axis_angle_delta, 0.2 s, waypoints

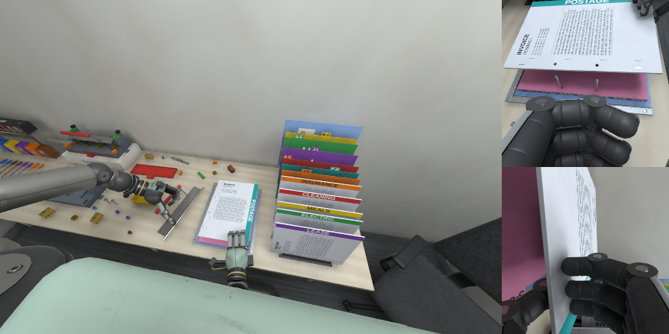R 348 110 112, 95 22 -23, 22 8 97, 0, tips 0 -25 143, 23 -10 127, 0 -10 127, -23 -10 130. L 420 365 153, 14 -76 -64, -99 -8 -13, 55, tips 0 94 133, 23 22 98, 0 22 98, -23 22 98. Base. Head 10 50. Camera 128 17 797, 63 11 -77, 17 -98 0

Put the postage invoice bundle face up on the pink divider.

right position: -0.1 1.3 -0.3; rotation: 0.44 -0.90 0.07 0.4; gripper: 0.0; thumb: 0.0 3.1 -1.5; index: 0.0 -0.9 -0.7; middle: 0.0 -1.0 -0.9; ring: 0.0 -0.8 -0.6
left position: 0.0 0.0 0.0; gripper: 5.5; index: 0.0 0.0 0.1; middle: 0.0 0.0 0.0; ring: 0.0 0.0 0.0
